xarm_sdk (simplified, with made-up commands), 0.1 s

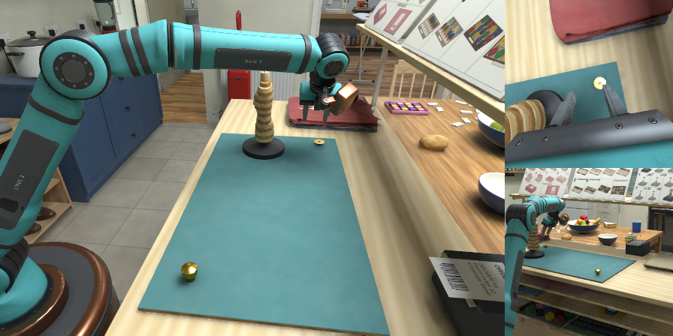R 955 282 116, 6 47 -88, 99 -14 0, 50. Camera 717 -580 461, 5 85 -52, 100 -5 0
arm.set_servo_cartesian([955.5, 282.1, 116.0, -179.7, -28.1, 81.7])
arm.set_gripper_position(389)

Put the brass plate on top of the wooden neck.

arm.set_servo_cartesian([979.8, 292.8, 73.9, -179.7, -28.0, 80.1])
